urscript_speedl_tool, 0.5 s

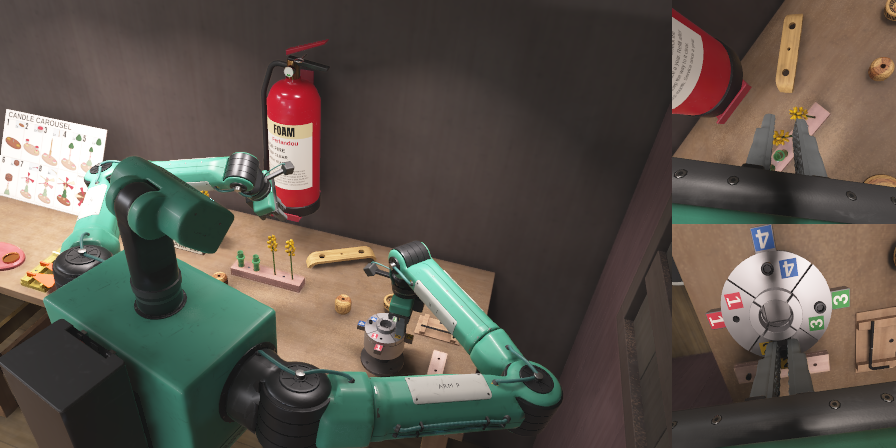R 182 959 932, 1 100 0, 33 -1 94, 9. L -120 816 1198, 38 82 44, 18 40 -90, 19. Base. Camera 1085, 2 58 82, 100 -3 0

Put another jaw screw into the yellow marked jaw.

speedl(in_tool([0.000, -0.001, -0.009, 0.00, 0.01, 0.00]), a=5) # right
rq_move(212) # right
speedl(in_tool([0.000, 0.000, 0.000, 0.00, 0.00, 0.00]), a=5) # left
rq_move(211) # left
set_base([0.000, 0.000, 0.000])
